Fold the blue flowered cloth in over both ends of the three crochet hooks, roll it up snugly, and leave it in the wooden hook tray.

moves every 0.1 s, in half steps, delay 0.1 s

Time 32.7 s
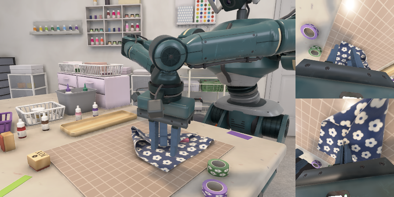C512 R512562386499597474503526597002e485489467 L511552356501599517413492548037e584488359

R499496502499500472500 L558500511495478502500
R501496503499500468500 L581498519494472503500
R501496503497500467500 L590498531494470503500
R503496504497500467500 L588500543493472501500e585470469
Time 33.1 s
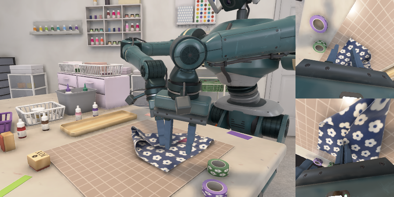C512 R512561387515595474507525597002e483492471 L522552359497599513407492536037e598485351

R501494503499500468500 L581502555492474498500
R500494504501500469500 L571504570492476498500
R501496503499500472500 L558506581495480497500
R499498502500500484500 L546508588496486495500
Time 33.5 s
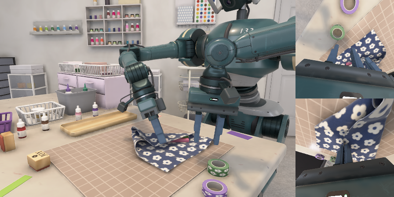C512 R512560387538588473513523596002e481499475 L540552371494600506402493517037e613479346

L536508594497490494500
L532508597495490493500
L530508591497490494500e452488517
L525506572497492496500
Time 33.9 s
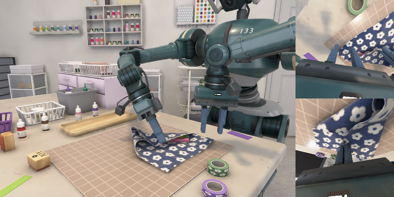C512 R512560388545585473515523596002e481501476 L549554391497600502400497507037e608477347

L517504552497494496500
L510502528
hold
L500500500
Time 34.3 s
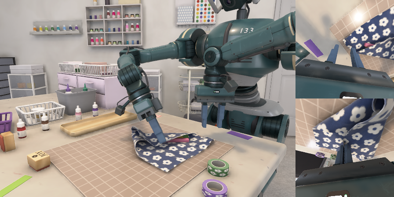C512 R512560388545585473515523596002e481501476 L553555403500600499400500503037e601476350

hold
hold
hold
L502522492
L506542485
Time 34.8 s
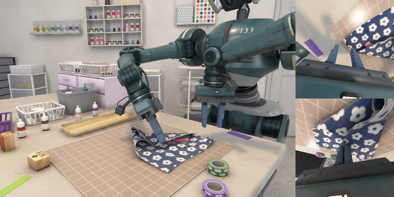C512 R512560388545585473515523596002e481501476 L553555403500600500400500503037e601476350

L506542485
L503532490
L499528497
L498526499500500500493
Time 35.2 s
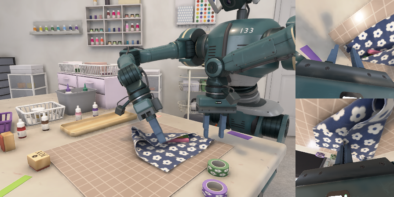C512 R512560388545585473515523596002e481501476 L554563400500600500400500503037e602481349

L497516501
R502498501 L496504500500500500490
R500488504 L496504500
R500474509 L496504500500500500494
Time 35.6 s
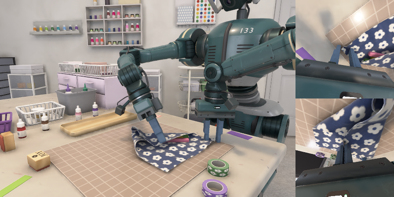C512 R512559388545585473515523596002e481501476 L553566400500600500400500503024e601483349

R500468513 L493504501
R500466516 L496504500501500498494
R498466520e490478522 L493504501
R499468522e490476522 L496504500499500497496
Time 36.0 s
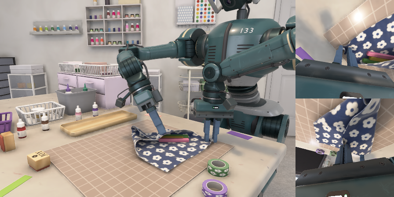C512 R512553390544585473515523596002e480497479 L552566400499600500400499503012e600483350

R498472524 L493504501
R500476525 L493504501500500500495
R499480522 L494504499
R500484516 L496504500
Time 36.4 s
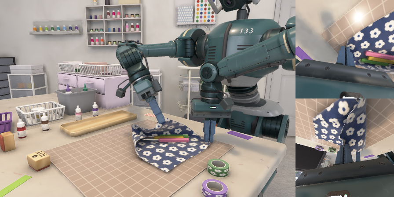C512 R512547396544585473515523596002e478493485 L550566400500600500400500503002e599483350

R500492509
hold
R500500500
hold
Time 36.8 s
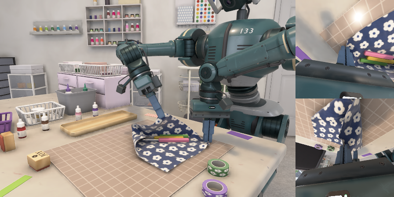C512 R512544398545585473515523596002e477492487 L550566400500600500400500503002e599483351

L497502501
L488482501500500509500
L478462499501500519500e516476495
L467458498500500525500
L461468497501500528500
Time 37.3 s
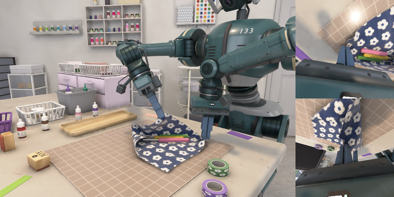C512 R512544398545585473515523596002e477492487 L547562400493600500400493503002e600481350

L459478496502500530500
L460484499503500533500
L460490499501500532500
L458496498501500532500
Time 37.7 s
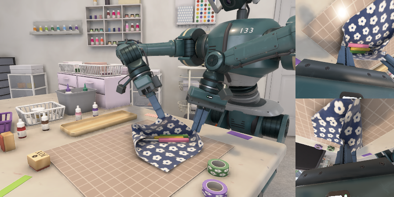C512 R512544398545585473515523596002e477492487 L538556400471596501404471503002e604480348

L458506498501500532500
L461514497501500532500
L469522499500500525500
L478526499499500518500
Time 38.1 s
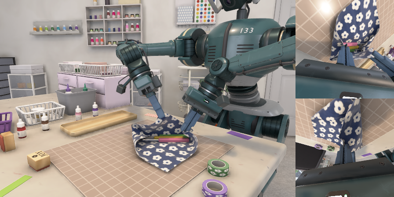C512 R512544398545585473515523596002e477492487 L529557399448586502414448503002e607487347

L489518499
L498506499500500504500
hold
hold
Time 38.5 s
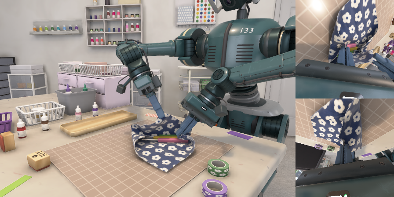C512 R512544398545585473515523596002e477492487 L526561400441581502419441503002e608493347

L496498503
L494496506
L493502508e495512502
L493506505500500500511e496520503
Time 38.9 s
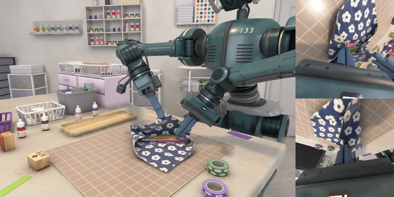C512 R512544398545585473515523596002e477492487 L526560400441581502419441503002e607493347

L492502502
L490498501500500500520
L490496501
L492498502
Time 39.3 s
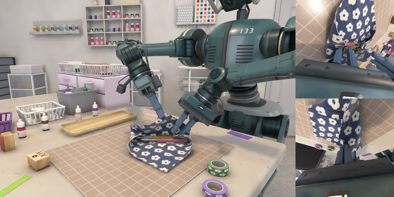C512 R512544398545585473515523596002e477492487 L523560401440580502420440503020e606495348

L495502502
hold
hold
hold
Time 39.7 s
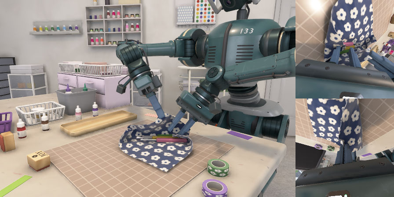C512 R512544398545585473515523596002e477492487 L522559401441581502419441503026e605494348

hold
hold
hold
hold
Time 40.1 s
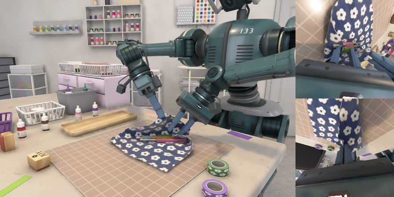C512 R512544398545585473515523596002e477492487 L522559401441581502419441503026e605494348

hold
hold
R499508493499500497500 L503504499500500500490
R500516484500500496500 L507506499500500500490
R501526478500502496500 L507508499500500500490
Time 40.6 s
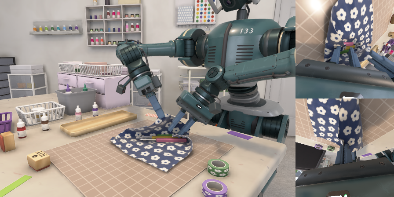C512 R512545398545585473515523596002e477493487 L522559401441581502419441503020e605495348

R502536479500500496500 L507506499
R502538483498500495500 L504500500
R501536485 L503496499
R501530485499500497500 L503490490
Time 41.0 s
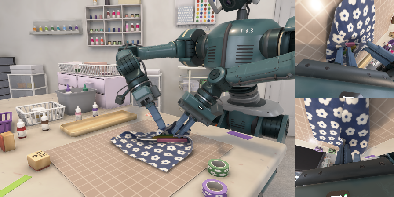C512 R512552393548583473516522596002e479498482 L524560401441581502419441503010e606495348

R503526486500500496500 L507482474
R502524483500502496500 L518478450e547470484
R501522482500500496500 L526478427499502497500e564464482
R501520485499500497500e507510490 L519482410496508495500e564460487
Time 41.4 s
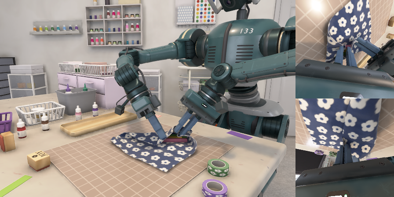C512 R513558390551582473517522596002e481502479 L526557395441581502419441503010e612492346

R501514489 L505486403490514493526e544460494
R499508493 L492490405486520488500e519458499
L483494418485526485500
L475494437484528483500
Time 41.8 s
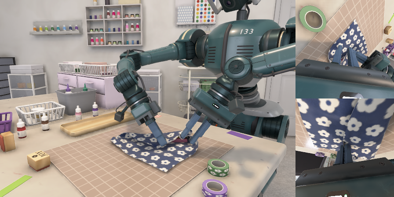C512 R513561387552581472517522596002e482504476 L528554375446584502417447514022e622483344

L474498452485530481500
L472498460484530483500
L472500464484528483500
L473500465484528483500
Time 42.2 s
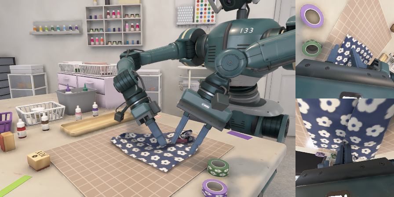C512 R513561387552581472517522596002e482504476 L522553362458591503416461538036e614479345

L476500469488526484500
L486500483493516492500
L496500495
hold
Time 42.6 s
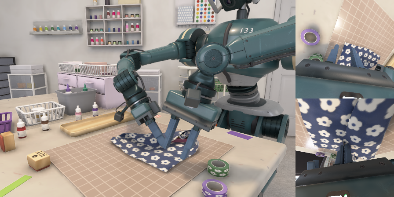C512 R513561387552581472517522596002e482504476 L517553356469595502421473555036e606480348

hold
R499500497500500500510 L499500502497510496500
R499500493500500500516 L498502504497520494500
R501500489 L500502504495524493500
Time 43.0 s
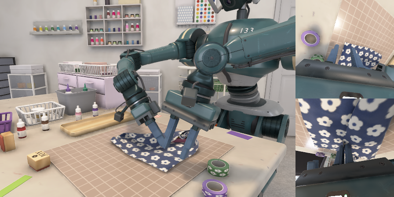C512 R513561387552581472517522596009e482504476 L517553356471596502424475560036e605480348

R499500488 L499502506495524493500
R500496487 L499502506497524494500
R499488486 L500502504497524494500
R491468491 L498502504497524494500
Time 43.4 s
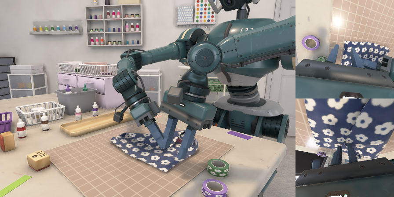C512 R513561384552581473517522596018e483504473 L517553357476597504435481574036e602481349

R482452499502504501518 L497502505495524493500
R474460506508516502500 L500502504495524493500
R469476511512526504500 L500502504497524494500
R468490512513530505500 L498502504497524494500
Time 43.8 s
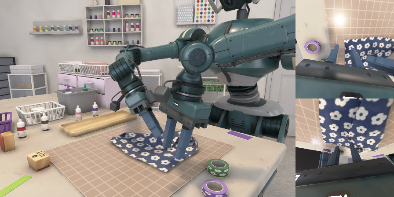C512 R509553384549583472525518595035e482499474 L516554358482598504449487585036e599481351

R470498513513532505500 L498502504497524494500
R472504514515532506500 L498502504495524493500
R472504514515530506500 L500502504495524493500
R472502514513530505500 L501500503497524494500
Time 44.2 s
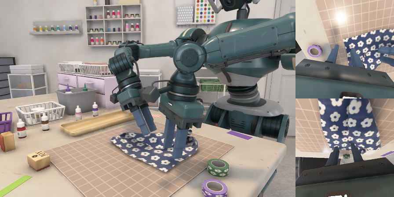C512 R502552387538588470546510588036e480495478 L516554359489599504466492594036e596482352

R472502514513532505500 L498500504497524494500
R472502514515532506500 L498502504495524493500
R472502514515530506500 L500502504496524495500
R472502514514530503500 L501502503497524494500
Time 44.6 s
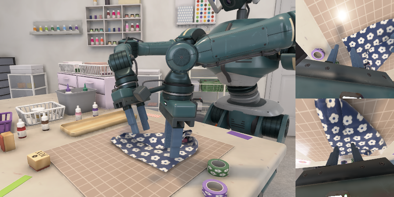C512 R495553390527592472566503575036e479491480 L516554360494600503483496599036e592482354

R472504514513530505500e501478503 L499502502495524493500
R471504516515530506500 L498502504497520494500
R474502515515532506500 L499500502497516496500
R474500515513532505500 L499500502499510497500
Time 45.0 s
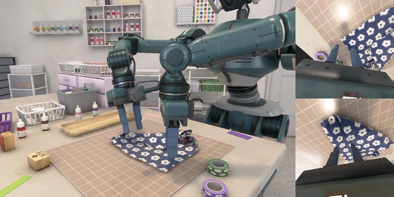C512 R489553394518596477582499557036e479486480 L516555361499600501500499600036e589482356

R473502517513530505500 L499500502498504499500
R471502516515530506500
R474502515515530506500
R473502517513532505500
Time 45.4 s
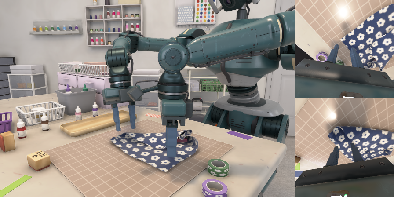C512 R483553397509598484593497536036e479483480 L515555361500600500503500600036e589482356

R473502517513532505500
R473500517516530504500
R474500515515530506500
R475502516513530505500
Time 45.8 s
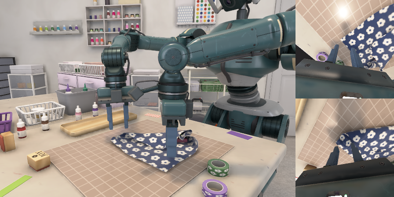C512 R477554401503600493599498512036e480481478 L516555361500600500503500600036e589482356

R478502515512526504500
R489500508508514502500
R496500503502504501500
hold
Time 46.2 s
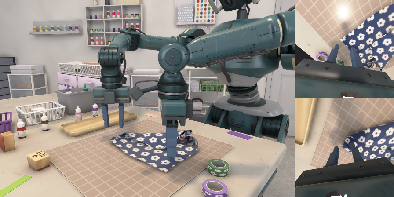C512 R474554403500600500600500497036e481481476 L515555361500600500503500600036e589482356

hold
R499522493 L493522496
R496542486 L488542493
R495544488 L488544493
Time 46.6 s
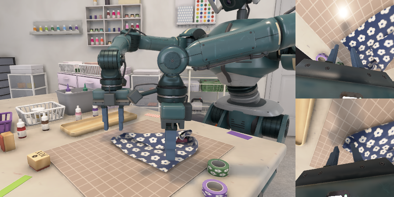C512 R473557403500600500600500497036e481482475 L515558360500600500503500600036e588484357

R498532492 L493534496e489514508
R499528497 L498528499
R500526500500500500494e503506495 L500524500500500500494
R504516500 L499516502
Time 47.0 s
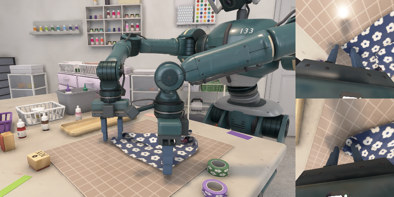C512 R472565401500600500600500497036e482487472 L513565360500600500503500600036e585488358

R506508501502500501493 L500506504500500500488
R506508501 L500506504
R504508500500500500494 L500506504500500500494
R506508501 L501506507
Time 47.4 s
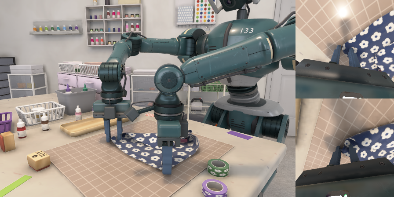C512 R474565401500600500600500497021e482486471 L513566361500600500503500600021e585488359

R506508501500500500494 L502506505498500499494
R508508502 L501506507
R506508501502500501496 L502506505500500500496
R508508502 L501506507
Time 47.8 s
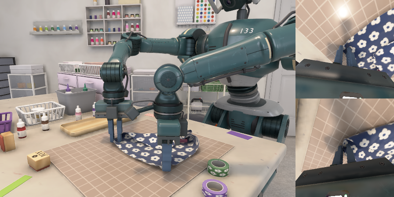C512 R475565401500600499600500497009e482486472 L513566362500600500503500600009e585488359

R506508501500500500495 L502506505500500500495
R508508502 L500506509
R506508501 L501506507
hold
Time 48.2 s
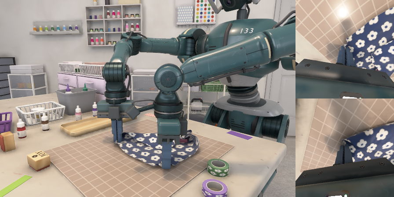C512 R477565401500600499600500497002e482485472 L513566363499600500503500600002e585488359

hold
hold
R514482503497498489500
R526456503491498479500
R532450504487496473500
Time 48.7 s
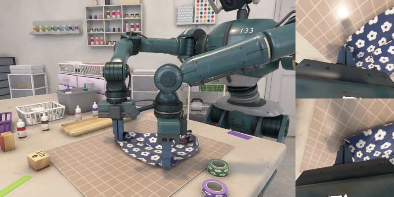C512 R478564401503600499600497498002e482485473 L513566364499600500503500600002e585488359

R538460502485494469500
R539474503484496466500
R539482503484496466500
R539492503484494466500
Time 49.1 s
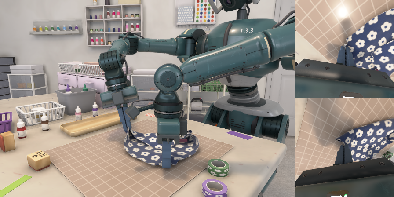C512 R486555402525596488597475502002e479486481 L513566364499600500503500600002e585488359

R539498503484494466500
R539508503484496466500
R538518502485496469500
R530530503486496475500
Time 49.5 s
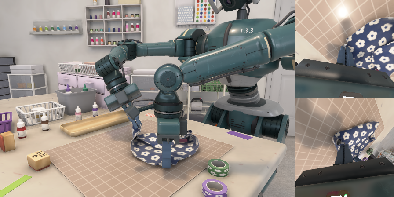C512 R495554403549585478587453511002e477493488 L513566364499600500503500600002e585488359

R521534502490496481500
R512522502
R504508500499500497500
hold
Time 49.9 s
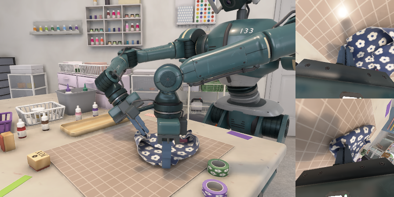C512 R500560403561575474580442517002e478501490 L513566364500600500503500600002e585488359

hold
hold
L501482510498498508500
L501458519494498515500
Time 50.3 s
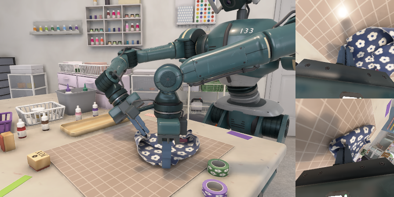C512 R500560403561575473579442517002e478501490 L513566364499600500503500600002e585488359

L500444530493498521500
L499444540492498523500
L500448550492498523500
L502456556492498523500
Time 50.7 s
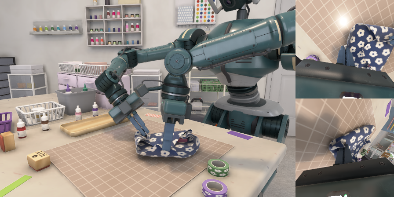C512 R500560403561575474579442517002e478501490 L513555370485599495501506600002e591479355

L501466562495498522500
L501474566494498520500
L501480569494498520500
R501500498500500500510 L501484569495498518500e484476517
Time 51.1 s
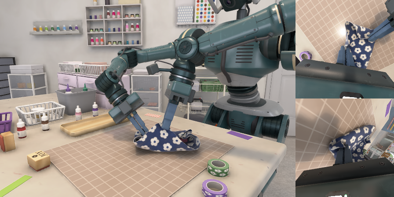C512 R500560403561575474579442516002e478501490 L514547384469594489498511599002e594472355

R503498499500500500507 L501492569497498514500
R506496501500500500513 L500500571496500512500
R506496501 L500508571496500507500
R506496501 L502514572497500505500
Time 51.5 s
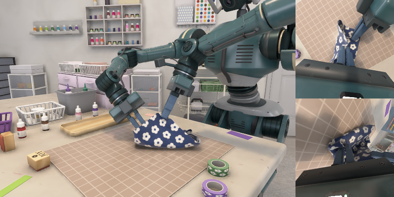C512 R501559403561575474579442517010e478501490 L514545399458589485496514599002e588469359

R501494503 L501522569500500504500
R493488505 L502528564
R477472513 L503536558
R465458522500498500500 L500540550
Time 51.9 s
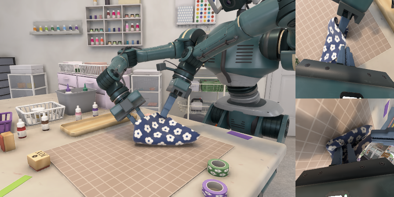C512 R501558404561575474580442516016e477500491 L514550414455588485496515599002e579472366

R462456529498490504500 L499540536e468524530
R464460528497482510540 L501536523e477520522
R467468523495476513540 L502534517e485520515
R469476515495472513540e500478491 L501532510
